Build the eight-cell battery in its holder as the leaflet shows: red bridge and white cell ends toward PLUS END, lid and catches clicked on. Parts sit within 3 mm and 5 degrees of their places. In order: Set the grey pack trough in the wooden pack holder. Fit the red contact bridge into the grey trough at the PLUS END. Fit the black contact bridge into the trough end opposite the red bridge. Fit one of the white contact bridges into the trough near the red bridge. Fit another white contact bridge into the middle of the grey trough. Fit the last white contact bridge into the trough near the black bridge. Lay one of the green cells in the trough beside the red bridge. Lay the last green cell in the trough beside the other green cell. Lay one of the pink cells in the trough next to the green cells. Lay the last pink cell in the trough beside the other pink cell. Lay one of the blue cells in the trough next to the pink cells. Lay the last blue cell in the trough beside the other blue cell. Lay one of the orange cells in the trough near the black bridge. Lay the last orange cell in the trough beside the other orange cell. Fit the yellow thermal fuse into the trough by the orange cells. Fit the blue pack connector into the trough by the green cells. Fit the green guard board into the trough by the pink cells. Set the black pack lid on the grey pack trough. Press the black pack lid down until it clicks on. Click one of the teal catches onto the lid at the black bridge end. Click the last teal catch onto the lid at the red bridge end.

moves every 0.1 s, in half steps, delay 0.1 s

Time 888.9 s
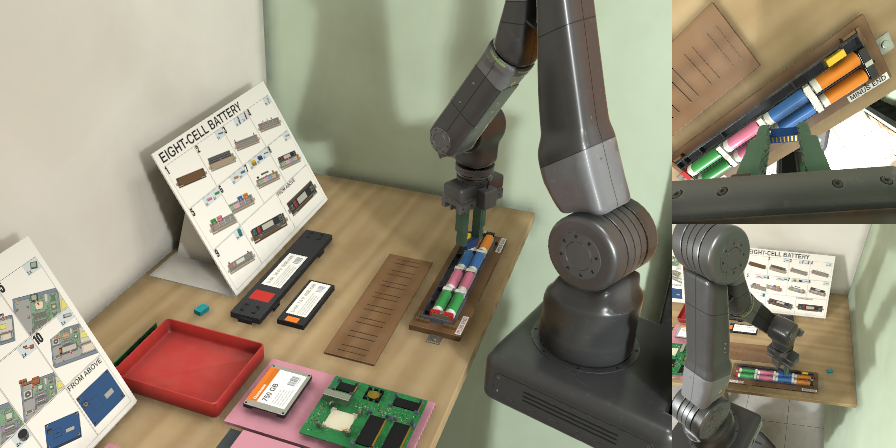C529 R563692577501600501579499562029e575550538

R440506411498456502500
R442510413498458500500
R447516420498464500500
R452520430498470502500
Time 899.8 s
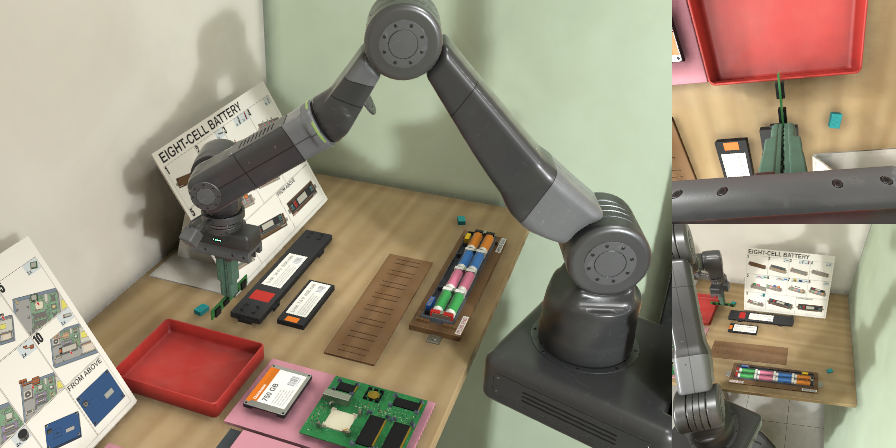C529 R459691539500600500408500540001e525574516

R618494544
R620496543
R620498543
R618498544
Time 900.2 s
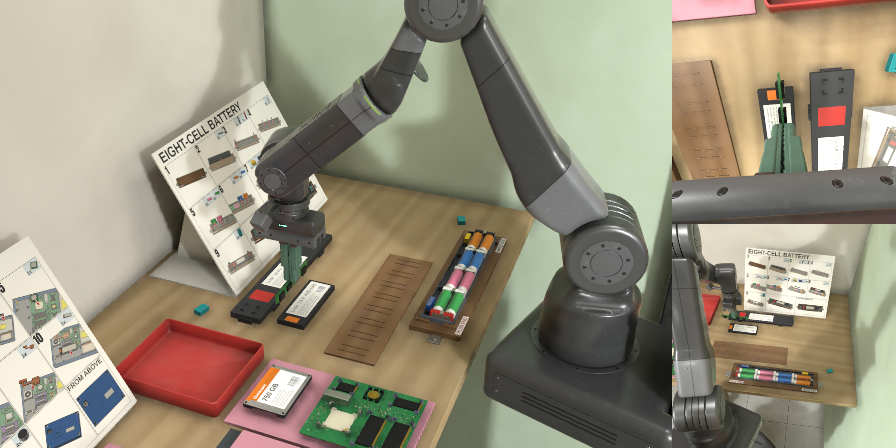C529 R486691549500600500408500540001e538563521

R618498544
R618500544
R618502544
R618504544
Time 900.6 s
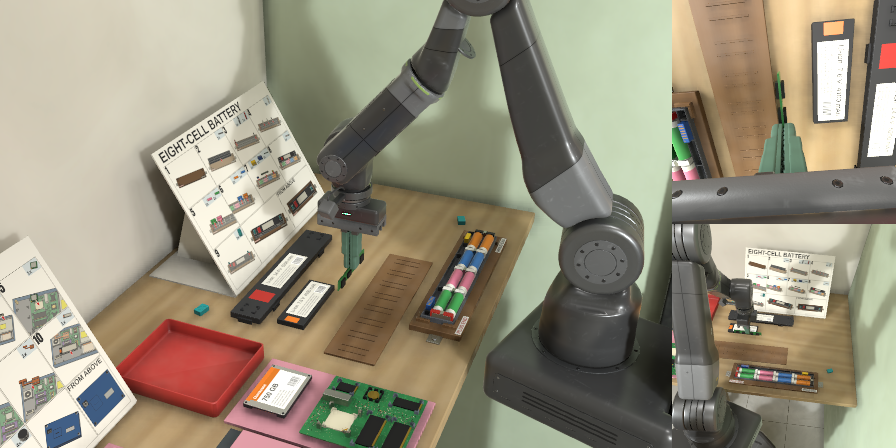C529 R512691559500600500408500540001e551556526

R618504544
R618506544
R614510542
R606514539
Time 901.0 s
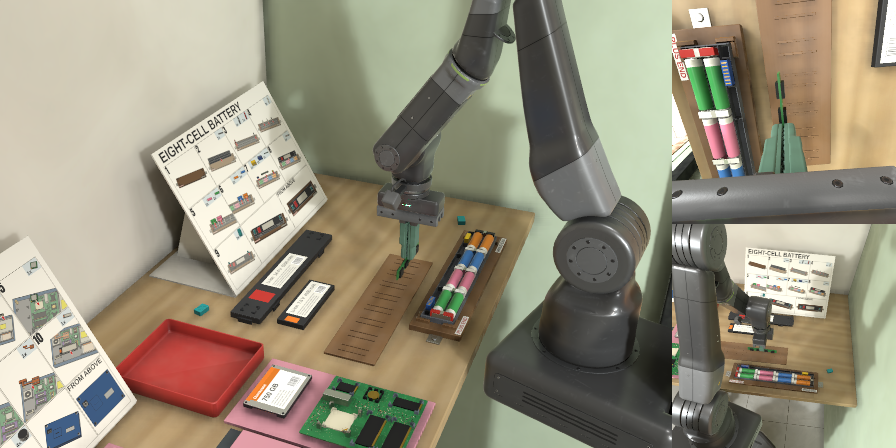C529 R538692568500600500408500540001e562552532

R594516536
R564520524
R535522515
R515514507
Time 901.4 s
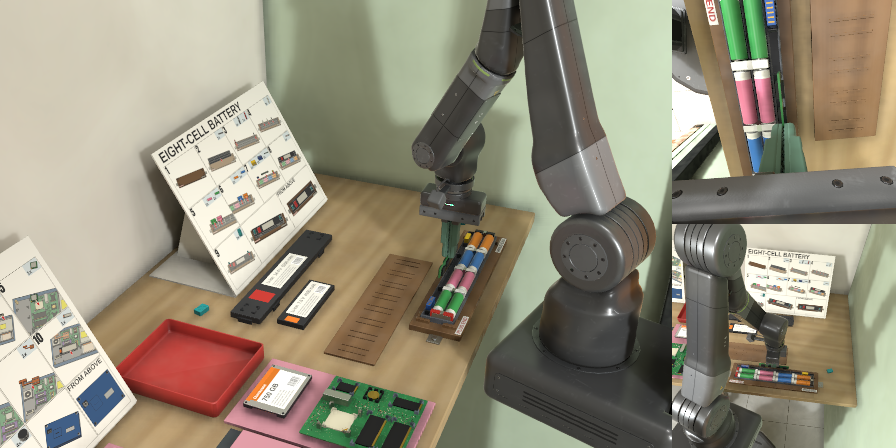C529 R555697574500600500408500540001e568553539

hold
hold
hold
hold
hold
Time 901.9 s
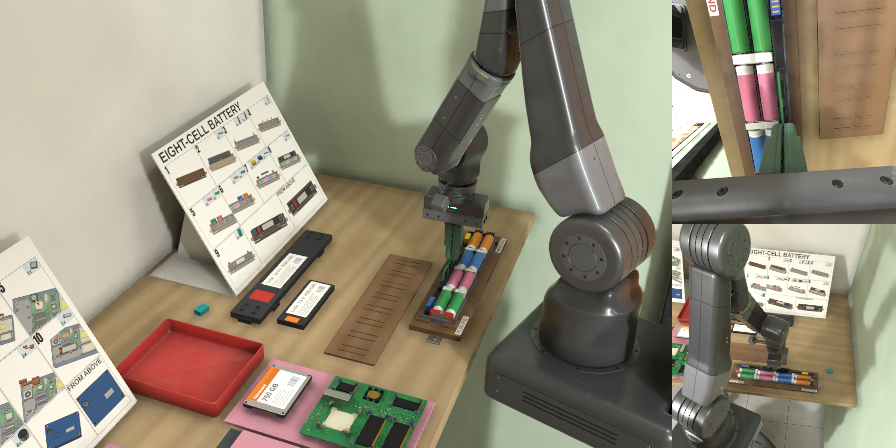C529 R556698575500600500408500540001e567554542

R498500498
hold
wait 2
R500502500
R500506500
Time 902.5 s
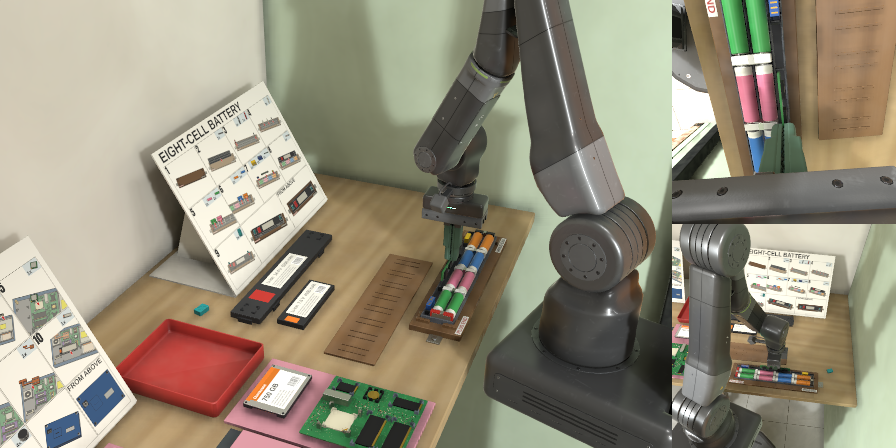C529 R556698575500600500408500540001e567554542

R500508500500502502500
R502508500
R502508500
R500508500
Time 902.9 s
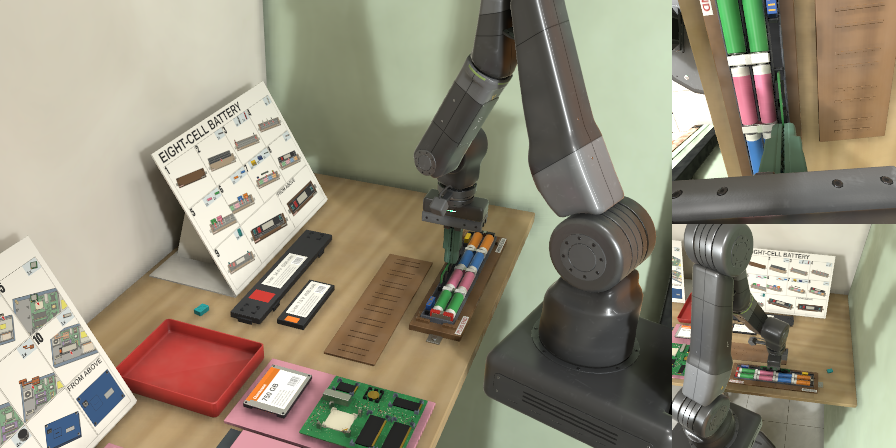C529 R556700575499600500409499541001e566555543

R500510500
R500510498
R502506498
hold
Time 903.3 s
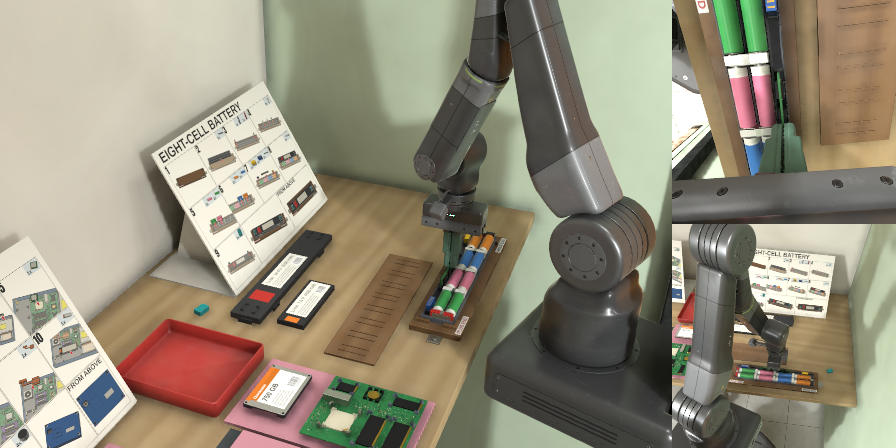C529 R556702575499600500409500541001e564556545

hold
hold
R500500500500500500514
R500500500500500500509
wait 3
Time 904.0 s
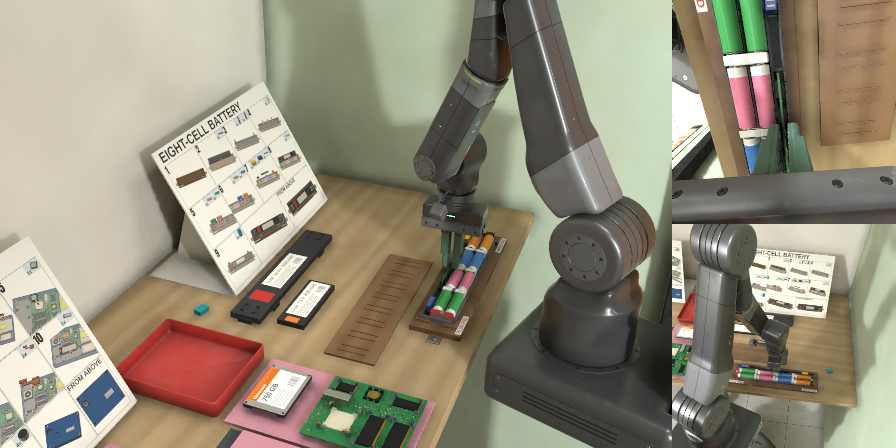C529 R556702575500600500409500541015e563556545

hold
hold
hold
R498492498
R492480499
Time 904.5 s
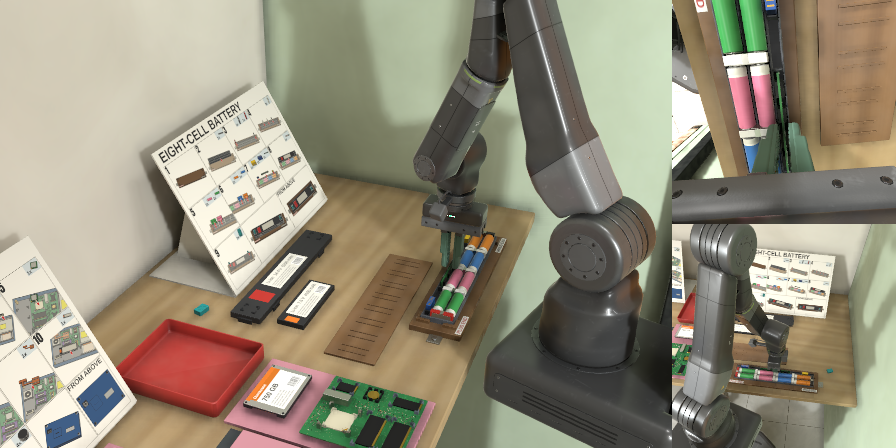C529 R556702575500600500409500541010e563556545

R472474501
R440474503
R410480504500500500518
R390486504
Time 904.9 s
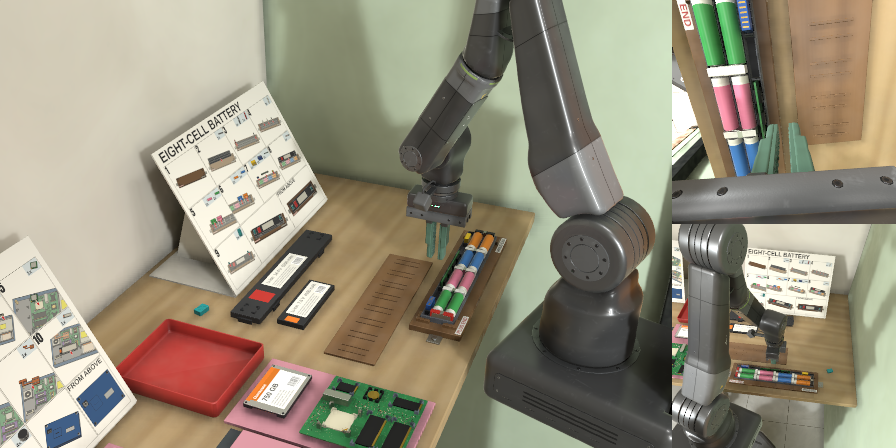C529 R546697576500600500409500541010e564554541

R382492505500500500536
R380494507
R380496507500500500540
R380500505500500502531
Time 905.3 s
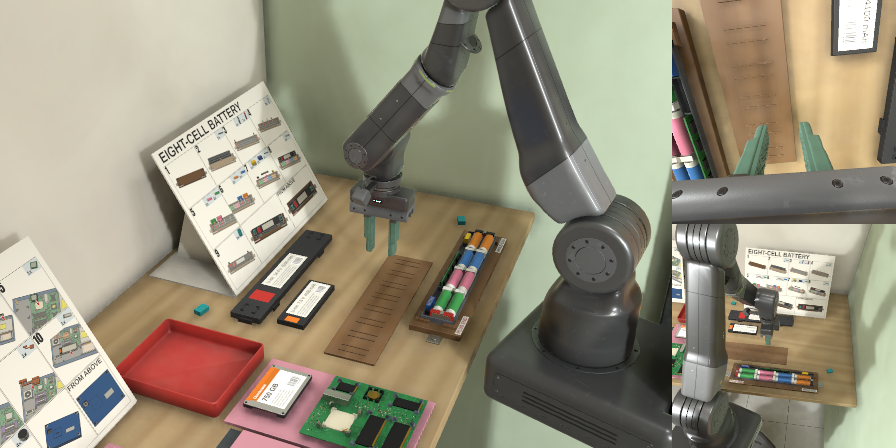C529 R520695577500600500409500541043e554558538

R380502505500500502522
R380506507
R388510506
R400514505
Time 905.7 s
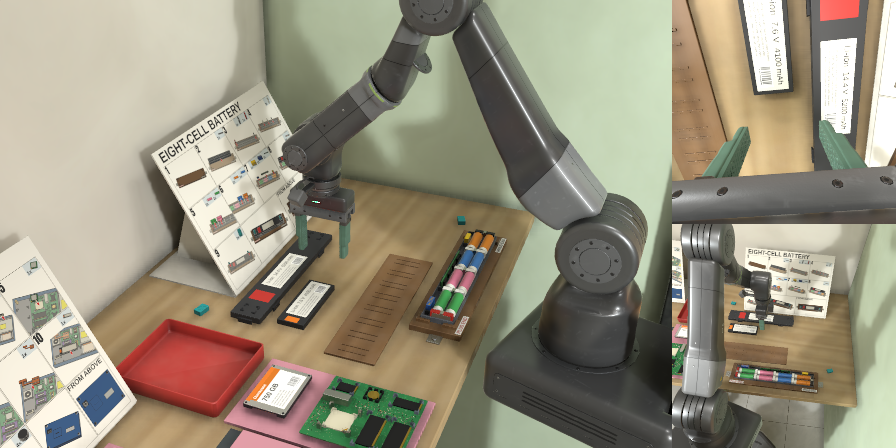C529 R493696579500600500409500541073e540566539

R422516503
R450520502
R476516502
R494506501
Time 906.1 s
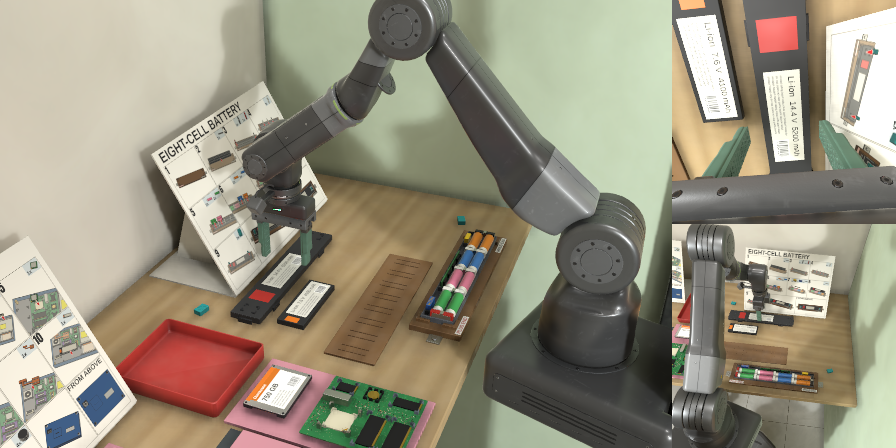C529 R477701580500600500409500541073e529575540

hold
R502498500
hold
R502504500
R504514500
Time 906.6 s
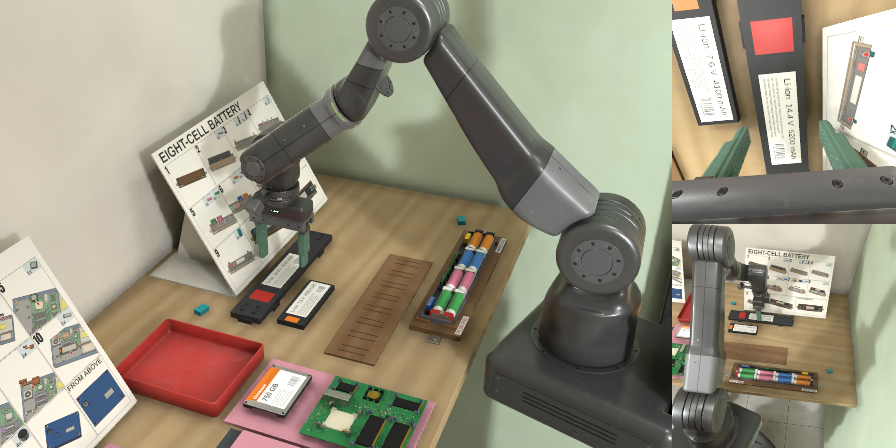C529 R477701580500600500409500541073e529576540

R506522501498498500500
R504528502
R502526500500500500500
R502520498
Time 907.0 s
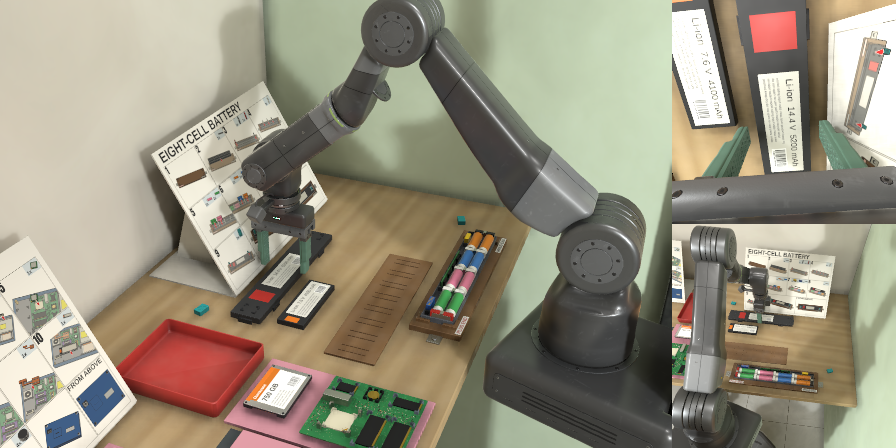C529 R477706580500600499408500540073e527579541

R502512498
hold
hold
R502498500500500500473
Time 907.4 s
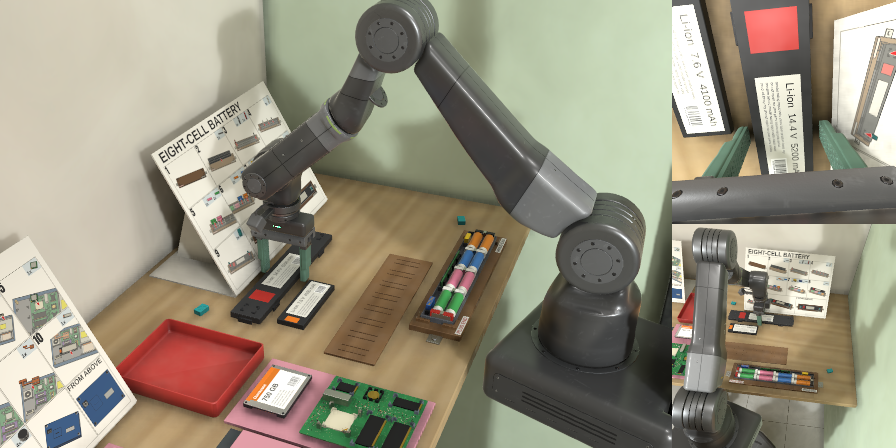C529 R477709580500600500408500540073e525580542

hold
hold
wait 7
R504496500
hold
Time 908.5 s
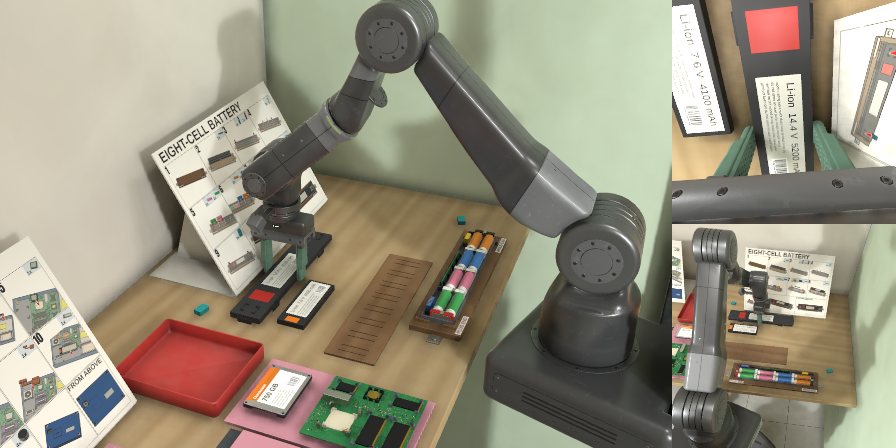C529 R477709580500600500408500540058e525581542

hold
hold
R502486500
R502470500
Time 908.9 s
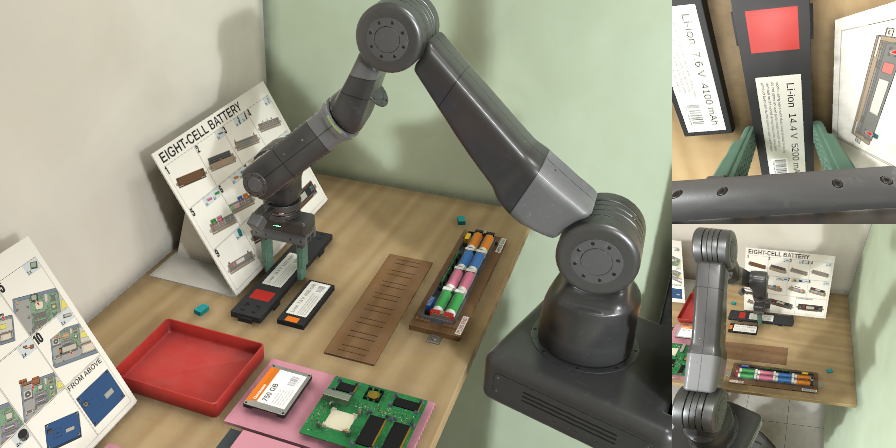C529 R477708580500600500408500540058e525580542

R508456499
R518452498
R548454496
R578460493
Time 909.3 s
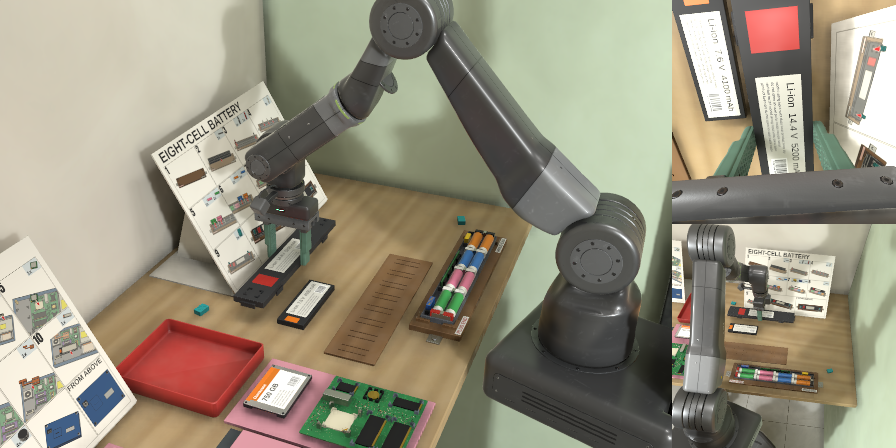C529 R480699580500600500408500540058e530575540

R598470491
R606480493
R608486492
R608490490
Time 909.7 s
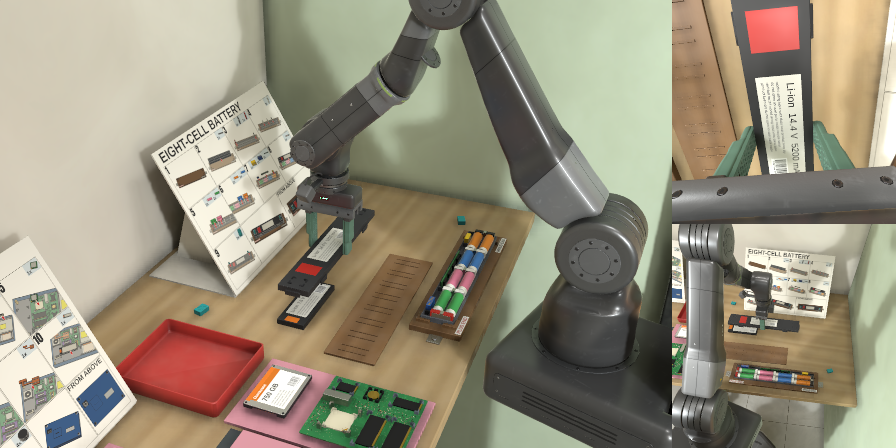C529 R502694578500600500408500540058e543564538

R608492490
R608494490
R608498490
R608502490
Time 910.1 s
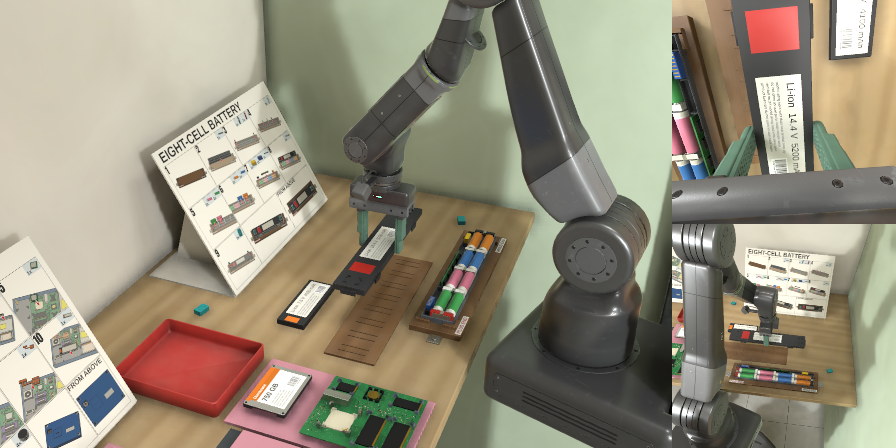C529 R526692576500600500408500540058e556557537

R608504490
R606508491
R602514491
R592518492
